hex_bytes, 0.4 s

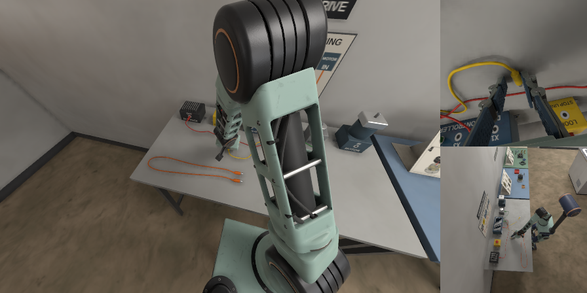R 54 618 480, 12 87 48, -97 0 25, 31. Base. Camera 643, 0 79 61, 100 0 0

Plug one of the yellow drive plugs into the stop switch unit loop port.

7EE83D804798941760C58800800800
